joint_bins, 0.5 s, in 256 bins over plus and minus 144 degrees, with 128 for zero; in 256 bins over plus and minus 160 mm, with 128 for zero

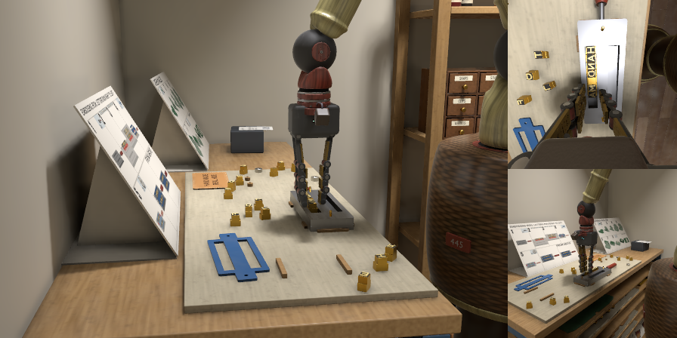R joints 18 10 32 109 0 28 94, 465 -143 904, 0 0 -100, -92 38 0, 26. Torso joints 240. Base. Camera 1088 714 1197, -48 -85 -22, -87 50 -1

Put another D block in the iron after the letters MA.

132 128 126 126 128 131 116 51 128 128 128 128
